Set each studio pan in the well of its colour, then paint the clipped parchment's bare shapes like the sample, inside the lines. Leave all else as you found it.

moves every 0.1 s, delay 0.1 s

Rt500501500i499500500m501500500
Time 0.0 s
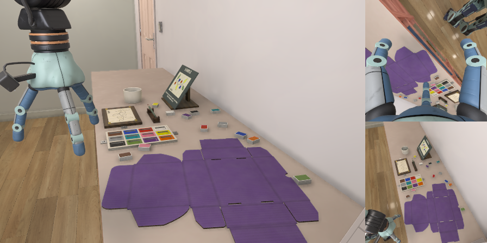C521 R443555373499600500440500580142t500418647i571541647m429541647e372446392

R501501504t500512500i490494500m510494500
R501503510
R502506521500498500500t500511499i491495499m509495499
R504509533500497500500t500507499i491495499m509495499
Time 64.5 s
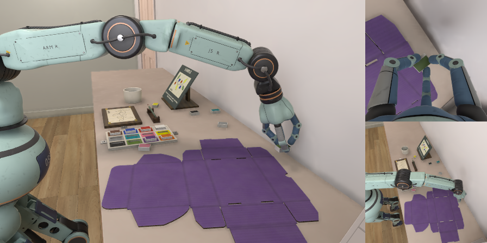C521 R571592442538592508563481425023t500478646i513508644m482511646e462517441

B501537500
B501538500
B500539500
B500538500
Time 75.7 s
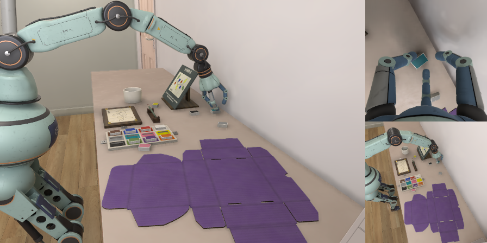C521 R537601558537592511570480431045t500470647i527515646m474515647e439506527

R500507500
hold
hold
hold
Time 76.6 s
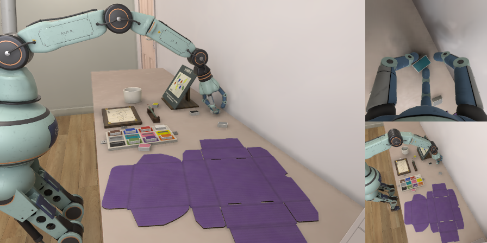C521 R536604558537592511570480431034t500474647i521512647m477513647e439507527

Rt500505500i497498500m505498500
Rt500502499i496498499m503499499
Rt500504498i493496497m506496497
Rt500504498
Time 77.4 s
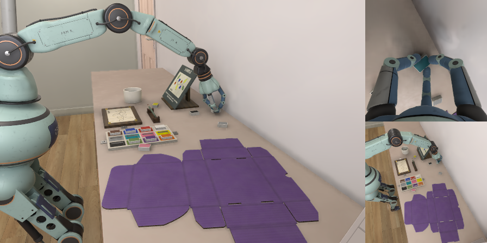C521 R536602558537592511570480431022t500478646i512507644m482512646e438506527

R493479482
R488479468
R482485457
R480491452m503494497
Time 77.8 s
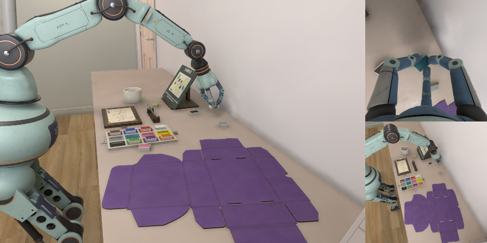C521 R531594545537592512570480431022t500478646i512507644m482512647e435492520

R480495450
R478498449
R477500451
R473500453
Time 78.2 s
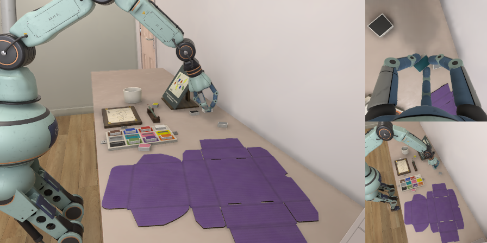C521 R522593524538592512570480431022t500478646i512507644m482512646e430481510

R469500455
R466500459
R462501462
R458501468
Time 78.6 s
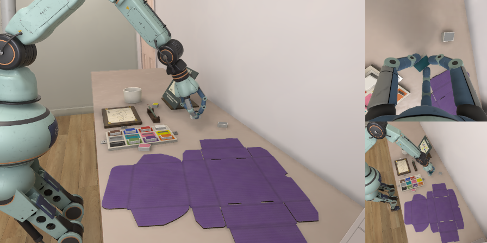C521 R507592505538592512569480431022t500478646i512507644m482512646e424471501

R454500472
R451500477
R449501481
R448502484t500505498m503494498
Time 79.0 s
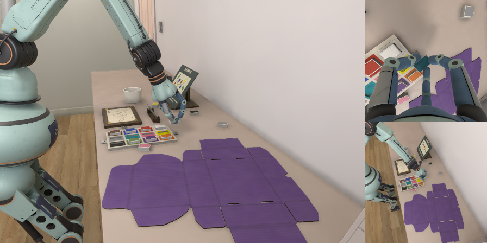C521 R486592495538592512569480431022t500478646i512507644m482512646e415462497

R448502486
R447504487
R450506487
R458508490
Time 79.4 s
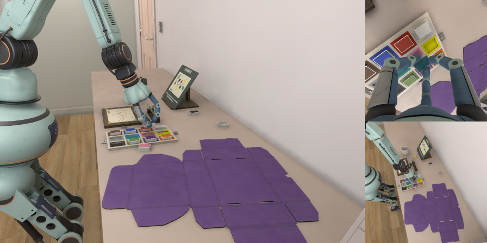C521 R464593489537592512569481431022t500478646i512507644m481511646e407456494

R468510492
R482511496
R493510498
R498506500
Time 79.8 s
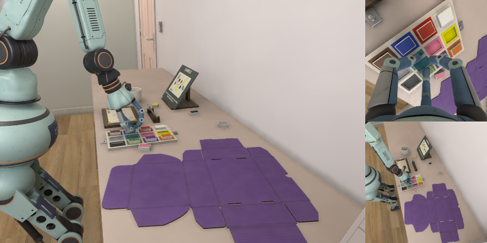C521 R455597486537592512570481431022t500478646i512507644m481511646e407457491

R499503500
hold
hold
hold
R500505500500501500500
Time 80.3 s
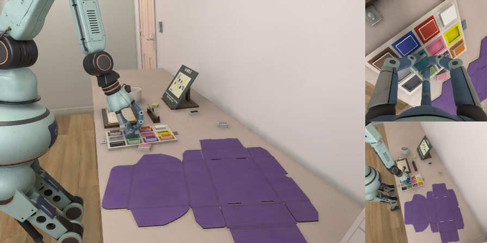C521 R454598486537592512570481431022t500478646i512507644m481511646e408457491

R499509499
R499508499
R499504500
R499503501
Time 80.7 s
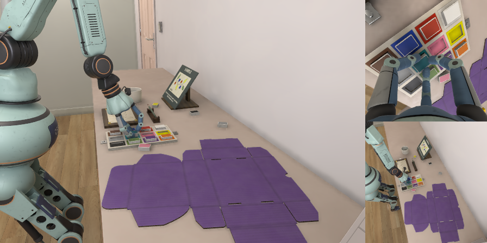C521 R454601486537592511569481430022t500478646i512507644m481511646e410459490

R500502501
R501501500
hold
hold
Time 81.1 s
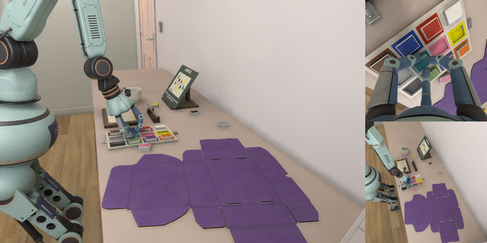C521 R454602486537592511569481430022t500479646i512507644m481511646e411460490

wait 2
Rt500502499m502497499
Rt500501500m501500500
Rt500498500i502501500m498501500
Rt500496500i504502500m496502500
hold
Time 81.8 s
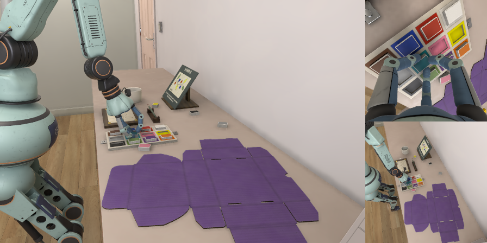C521 R454602486537592511569481430024t500478646i512507644m480513646e411460490

hold
Rt500497500
Rt500497501
Rt500497501
Rm498500500
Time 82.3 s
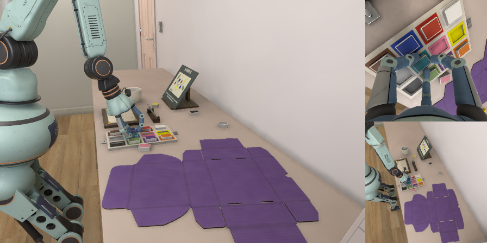C521 R454602486537592511569481430030t500475645i516509644m478514646e411460490

Rt500497501
R500501500
hold
R500498500t500492502i507504502m495502501
R500492500t500490502i509505503m494503501
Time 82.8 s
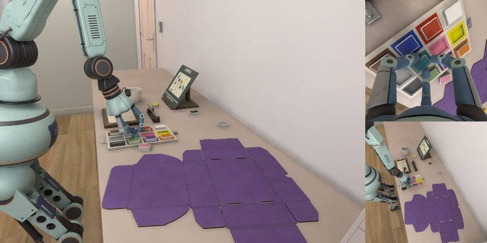C521 R454602486537592511569481430031t500474646i516509644m477514646e411460490

R507486502499498500500t500493501i509505503m497502501
R518481506497494502500t500499500i506503501
R528483509495490503500t500502499m501499500
R533489510495489503500t500503499i502501500
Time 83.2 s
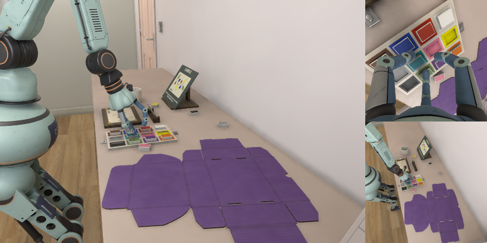C521 R459595488535593511574480435046t500467647i525514646m473516647e407456494

R535494510495489503500
R537496510494488503500
R539498512494487503500
R541499514494485503500
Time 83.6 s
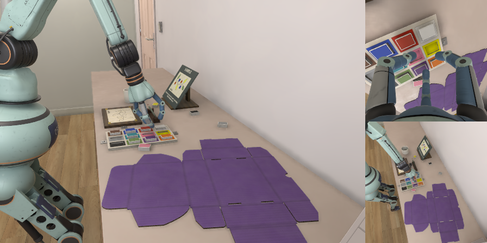C521 R475593492529595509585479451045t500469646i526515646m473515647e412460497

R541499517494485504500
R541499522494484504500
R539500527495484504500
R535500533495483505500
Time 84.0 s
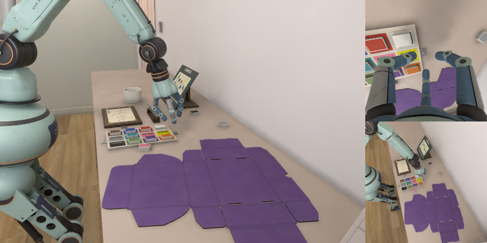C521 R492593501521598506595481474045t500469646i526515646m473515647e421469502

R530500538495483505500
R523500542496484504500
R518500545497484504500
R513500547497483505500
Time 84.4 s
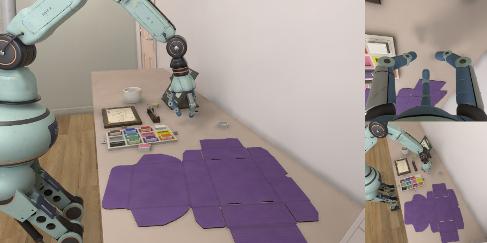C521 R504593518512599504599488500045t500469646i526515646m473515647e428478511

R509501547497483505500
R508502547497484505500
R507503545498484505500
R506505541499486504500
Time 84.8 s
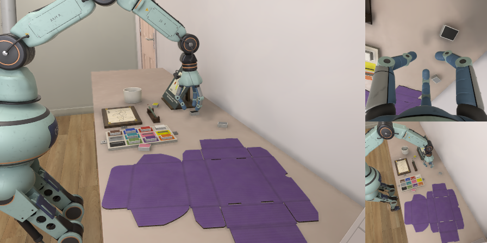C521 R508593538504600501597496525045t500469646i526515646m473515647e433488521

R505507533500491502500
R503509523500495501500
R502509511500498501500
R501507504
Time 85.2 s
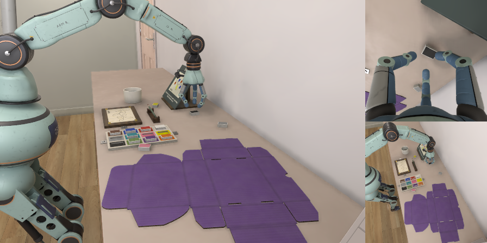C521 R510596551500600500593500537045t500469646i526515646m473515647e435496527

R500504501
hold
R500500500
hold
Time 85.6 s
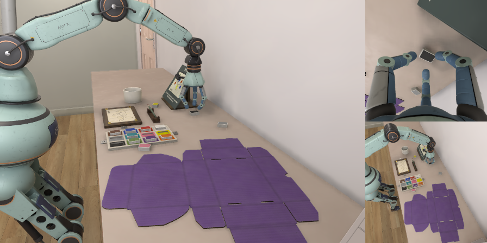C521 R510598551500600500593500537045t500469646i526515646m473515647e435497527

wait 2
R500505500500499500500
R500510500
R500513500500499500500
R500514500
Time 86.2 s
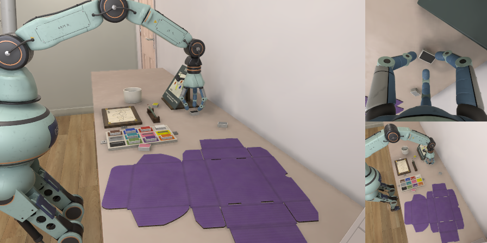C521 R510600551500600500593500538045t500469646i526515646m473515647e436499527

R500511500
R500506500
hold
hold
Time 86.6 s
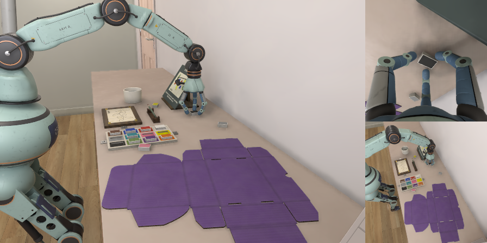C521 R510604551500600500592500538045t500469646i526515646m473515647e437501527

hold
Rt500511500i491495500m505498500
hold
Rt500505500i496498500m505498500
Rt500503500i497498500m505497500
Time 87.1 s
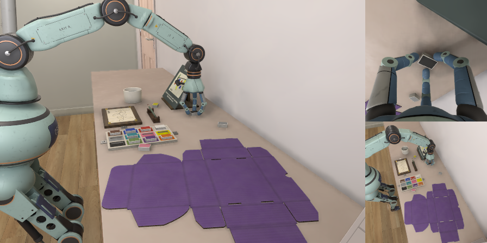C521 R510604551500600500592500538031t500478646i520511647m477514647e437501527

Rm505497500
Rt500504499i495497498m504498498
Rt500505498i493496497m505497497
Ri493497497
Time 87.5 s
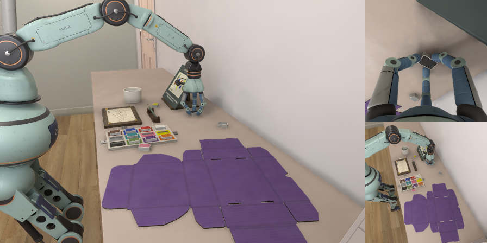C521 R510604551500600500592500538028t500479647i519510647m480512647e437501527

R500498500m505497498
R499494500t500503499i495498498m504498499
R495488495
R489482487
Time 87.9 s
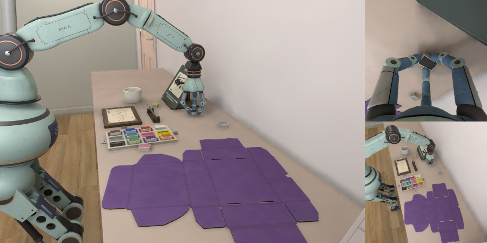C521 R509603551500600500592500538027t500480646i518510646m480512646e436498527

R482481477500501500500
R473484468
R467489462500501500500
R465493459500501500500
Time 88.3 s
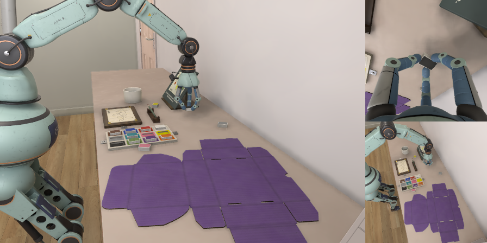C521 R500595540500600500593499537027t500480646i518510646m480512646e429482520

R465496459499502501500t500504499i494497498m506498498
R465497459t500505499i493496498m506497498
R465498458500501501500
R466500459500502501500i493496497
